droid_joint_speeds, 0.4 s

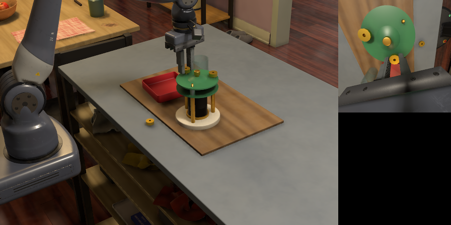R joints 10 31 77 0 72 72, 527 -85 166, 0 -1 -100, -99 -13 0, 23. Torso joints 528. Base. Camera -214 -1224 842, 44 73 -52, 85 -53 -4

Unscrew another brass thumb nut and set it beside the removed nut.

[0.00, 0.00, 0.00, 0.00, 0.00, -2.09, 1.00, 0.000, 0.000, 0.000, 0.000]
